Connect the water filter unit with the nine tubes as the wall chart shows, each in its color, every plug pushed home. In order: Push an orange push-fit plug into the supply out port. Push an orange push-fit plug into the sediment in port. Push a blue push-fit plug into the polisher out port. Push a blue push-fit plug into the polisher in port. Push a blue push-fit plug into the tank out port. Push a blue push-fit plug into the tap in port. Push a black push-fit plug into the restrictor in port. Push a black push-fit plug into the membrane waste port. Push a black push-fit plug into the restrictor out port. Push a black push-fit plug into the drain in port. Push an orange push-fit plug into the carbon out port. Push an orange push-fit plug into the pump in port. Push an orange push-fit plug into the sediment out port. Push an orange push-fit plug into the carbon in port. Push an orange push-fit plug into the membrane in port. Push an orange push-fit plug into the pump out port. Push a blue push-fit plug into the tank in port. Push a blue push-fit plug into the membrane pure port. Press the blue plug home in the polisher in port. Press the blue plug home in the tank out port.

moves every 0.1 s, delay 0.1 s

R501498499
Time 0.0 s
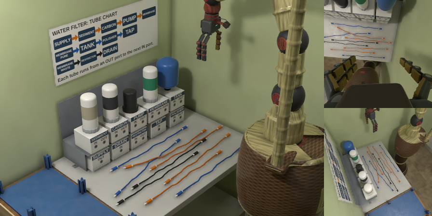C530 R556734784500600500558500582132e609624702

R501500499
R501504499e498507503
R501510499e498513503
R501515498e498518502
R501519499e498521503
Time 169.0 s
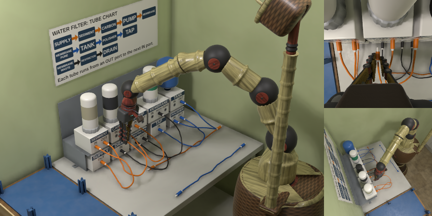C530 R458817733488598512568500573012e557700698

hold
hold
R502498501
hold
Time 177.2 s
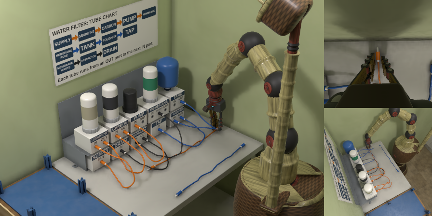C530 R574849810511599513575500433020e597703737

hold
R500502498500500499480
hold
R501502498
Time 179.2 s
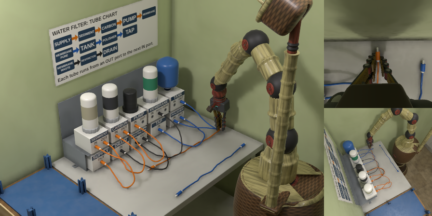C530 R580846803511599513575500434012e600699733

R529478465
R520465468
R510451473
R499440480
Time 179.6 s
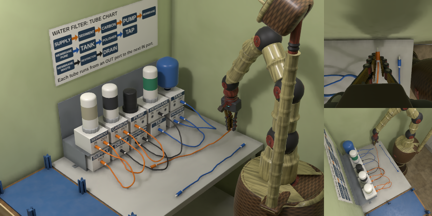C530 R591834790511598514575501434012e609689718

R493436484
R491434487
R490434487
R488434486499501500500
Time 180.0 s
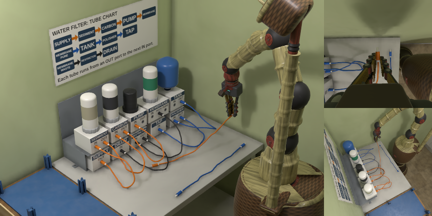C530 R588808783512598514575500433012e615679699

R487435485
R484435484
R481436483
R479438482
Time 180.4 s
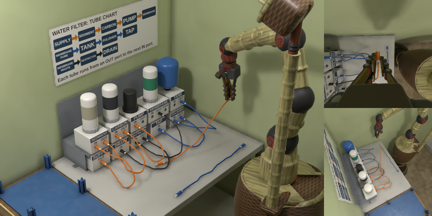C530 R583782776512598514574500433012e622674684

R476439481
R474441479
R472441478
R472442478
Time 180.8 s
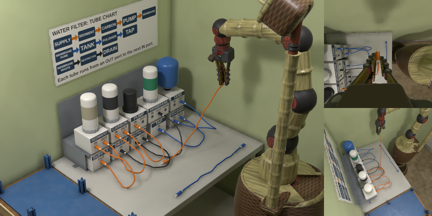C530 R573757768512598514574500433012e626672676

R471442477499501501500
R469446475
R465452471
R460466465499500500500
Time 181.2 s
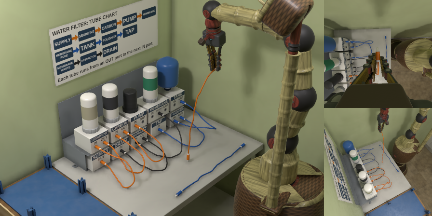C530 R560735758512598513573501432012e627671675

R455479459
R452492456
R451499454499501501500
R452503454
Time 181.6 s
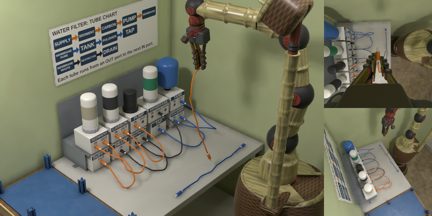C530 R541728741513598514573500432012e623670678

R452503454
R453504455
R458507460
R482518487
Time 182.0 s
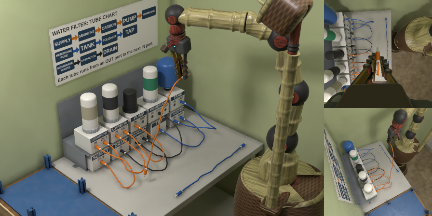C530 R520731722513598513573500432012e613671681

R510528517
R531530538
R536530544500499501500
R529535544501495500500
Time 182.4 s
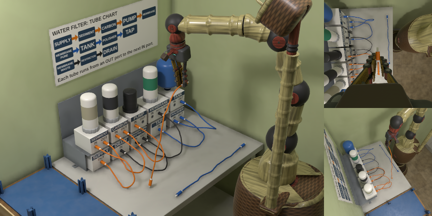C530 R525742730512599512573500432012e613672682

R519543542501491499500
R506549538501487500500
R497553535501484500500
R489555530501481500500
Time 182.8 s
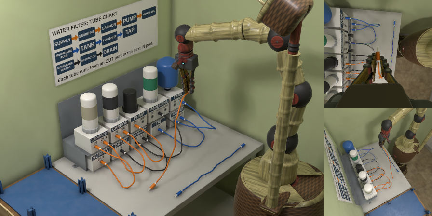C530 R531762747510599513582499443012e614673684

R483555527501479501500
R479556524501478501500
R477555522500476501500
R476550521500471501500
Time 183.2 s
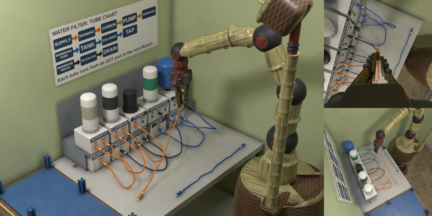C530 R524786758506599516595499469012e602677692

R476542520501467501500
R479532516501464502500
R482524513500464502500
R484518512500464501500
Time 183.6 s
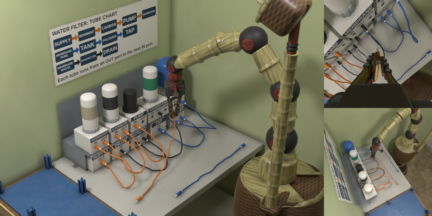C530 R514803766498599517599500517012e592682701

R482517513500464501500
R479519516500466501500
R478521519500471501500
R478520519500480501500
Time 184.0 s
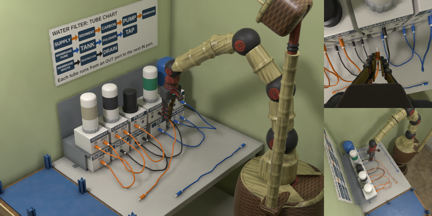C530 R506811772490599513579500562012e586687707

R483516516501489500500
R491508509
R498501502501499501500
hold
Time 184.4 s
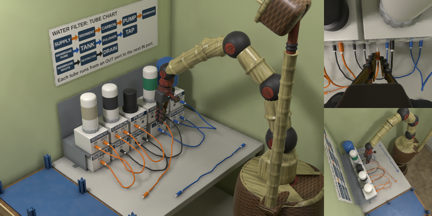C530 R499818778488599512569500572012e578693714

hold
hold
hold
R501499501
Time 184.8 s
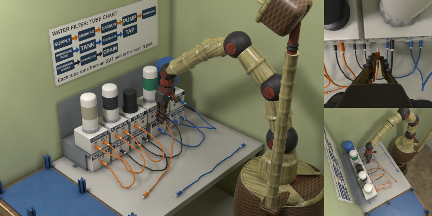C530 R500817778487598512569500573012e579693714

hold
R502498501
hold
hold
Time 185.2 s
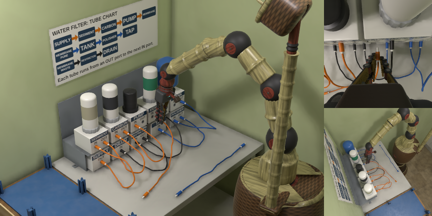C530 R500817778487598512569500572012e579693714

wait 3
R497498503
R492497507499499500500
R491497509
R493498508
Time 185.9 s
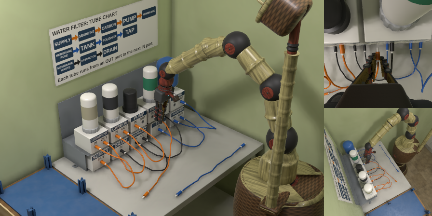C530 R498817780487599512569500573012e577694715

R494498507501500501500
R493497507
R491497509502500502500
R487497513503500503500
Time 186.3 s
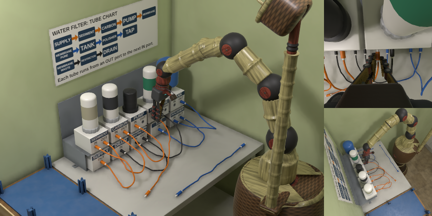C530 R495817782488599511568500573012e575696718

R486496514504500504500
R483496516505500505500
R483495516
R487495512
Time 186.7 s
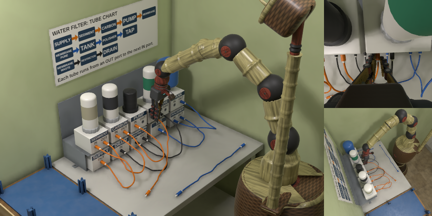C530 R493817784488598512568500573012e572698719

R492496508503500504500
R498497503501500502500
R501498499500500501500
R504499497
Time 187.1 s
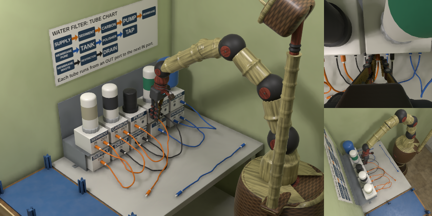C530 R493817784488598512568500573012e573697719

R505499496500500500500
hold
hold
R505499496499500500510
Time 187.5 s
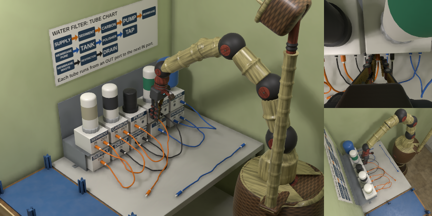C530 R493817784487598512568500573012e574696718

R505499496499500500508
hold
hold
hold
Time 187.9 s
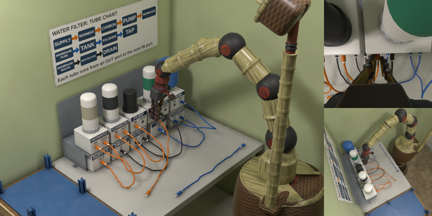C530 R494817784487598512568500573012e575696718

hold
R501497500
R504490497
R508480489500498500500
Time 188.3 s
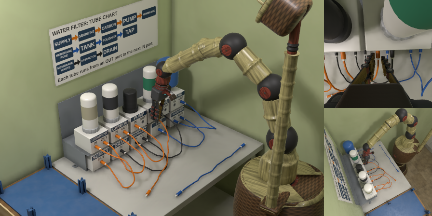C530 R495817782487599512568500573020e575696717

R510474474500491500500
R508477460500484500500
R501488447500477500500
R494500439499471500500
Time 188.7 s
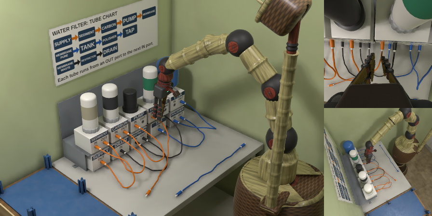C530 R498809773486598510559500581020e582689710

R491506436499467499500
R491506436499466500500
R492505436499467500500
R493505436499467500500
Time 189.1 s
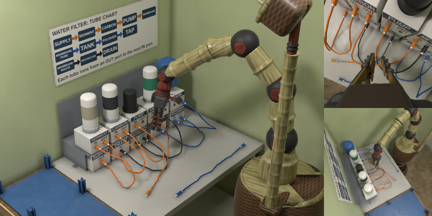C530 R494810746483599504518499598020e584686700

R493507436499466500500
R493509436499466500500
R492513437498466501500
R492517438498466501500
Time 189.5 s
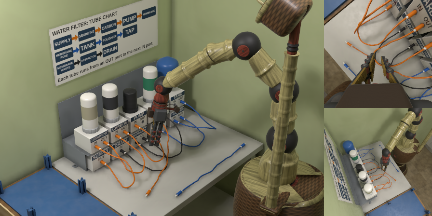C530 R491813719484599496470499595020e583685692

R493521439498466500500
R494524441499466500500
R494526445499467500500
R495526451499470500500
